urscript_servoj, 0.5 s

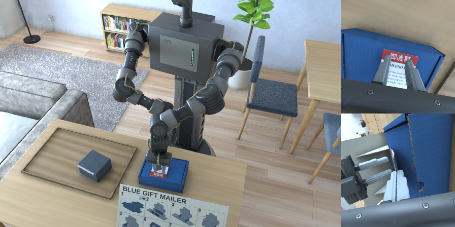R joints 71 -9 -117 92 -42 -89 65, 531 104 98, 91 19 -36, -35 -7 -93, 0. L joints 93 7 -118 66 -65 10 -16, 622 127 103, 5 1 -100, 21 -98 0, 29. Torso joints 766. Base. Camera 1321 496 1227, -66 -30 -69, -42 91 1
servoj([1.2339, -0.1607, -2.0418, 1.5985, -0.7313, -1.5483, 1.1361]) # right
rq_move(255) # right
servoj([1.6160, 0.1193, -2.0579, 1.1554, -1.1299, 0.1822, -0.2823]) # left
rq_move(189) # left
set_torso([0.766])
set_base([0.000, 0.000, 0.0000])

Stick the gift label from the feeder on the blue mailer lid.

servoj([1.2282, -0.1572, -2.0338, 1.5939, -0.7359, -1.5328, 1.1263]) # right
servoj([1.5755, 0.0954, -2.0716, 1.1047, -1.1025, 0.1726, -0.2985]) # left
set_base([0.000, 0.000, -0.0001])
